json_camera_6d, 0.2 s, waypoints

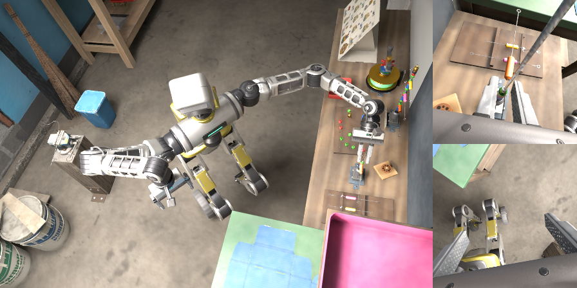R -140 181 1156, 19 51 84, -82 56 -16, 110. L 581 62 1310, -6 96 27, -94 -14 30, 20. Base. Camera 1388, -19 -51 -84
{"right": {"position": [-0.140, 0.181, 1.156], "rotation": [0.546, 0.653, -0.524, -0.816, 0.555, -0.159], "gripper": 0.110}, "left": {"position": [0.581, 0.062, 1.310], "rotation": [-0.327, 0.237, -0.915, -0.943, -0.141, 0.300], "gripper": 0.020}, "base": [0.000, 0.000, 0.000]}

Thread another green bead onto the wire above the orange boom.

{"right": {"position": [-0.140, 0.181, 1.156], "rotation": [0.546, 0.653, -0.524, -0.816, 0.555, -0.159], "gripper": 0.110}, "left": {"position": [0.582, 0.058, 1.310], "rotation": [-0.327, 0.236, -0.915, -0.943, -0.141, 0.301], "gripper": 0.020}, "base": [0.000, 0.000, 0.000]}
